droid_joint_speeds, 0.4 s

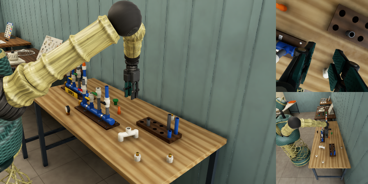R joints 139 39 31 107 -58 -61 44, 717 -283 211, 0 0 -100, -6 -100 0, 37. Torso joints 540. Base. Camera -258 -1084 720, 74 57 -36, 62 -78 3

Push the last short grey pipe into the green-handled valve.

[-0.30, 0.12, -0.07, -0.29, -0.14, 0.10, -0.40, 0.67, -0.001, 0.000, 0.000, 0.000]
